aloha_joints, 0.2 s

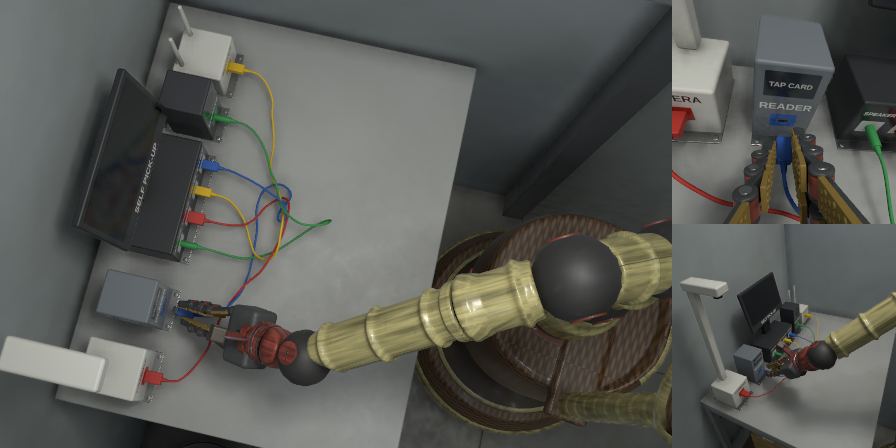R joints -34 -9 51 85 107 -28 82, 661 271 68, 77 -3 -64, 11 -98 19, 16. Torso joints 23. Camera 393 317 1491, 6 -19 -98, -94 -33 0
[-0.590, -0.161, 0.890, 1.486, 1.868, -0.494, 1.432, 0.12, 0.023]

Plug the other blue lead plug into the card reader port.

[-0.589, -0.158, 0.897, 1.478, 1.858, -0.495, 1.444, 0.00, 0.023]
